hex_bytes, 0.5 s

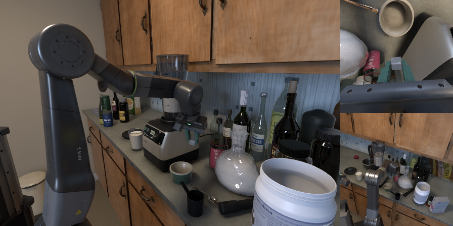R 86 293 682, 11 91 40, -87 -12 49, 25. Camera 450, -1 25 97, 100 3 0

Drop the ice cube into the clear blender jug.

6449312B2947781977CFA
